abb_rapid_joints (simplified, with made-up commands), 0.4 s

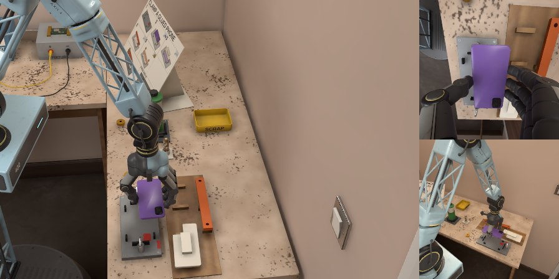R joints 5 24 1 130 0 25 -17, 542 -38 946, 1 0 -100, 98 21 1, 66, tips 0 -45 175, 30 44 178, 0 45 178, -30 45 178. Torso joints 543. Camera 750 -1173 2114, -3 77 -64, 100 7 4
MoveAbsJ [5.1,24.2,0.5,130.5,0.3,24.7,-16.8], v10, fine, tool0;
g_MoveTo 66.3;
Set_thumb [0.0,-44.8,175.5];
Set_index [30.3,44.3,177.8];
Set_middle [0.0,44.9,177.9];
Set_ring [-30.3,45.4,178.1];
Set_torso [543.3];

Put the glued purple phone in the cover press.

MoveAbsJ [9.2,26.1,-0.1,133.8,-0.3,20.0,-20.4], v150, fine, tool0;
g_MoveTo 51.3;
Set_thumb [0.0,-24.3,171.4];
Set_index [30.3,31.9,176.0];
Set_middle [0.0,32.5,176.1];
Set_ring [-30.3,34.1,176.8];
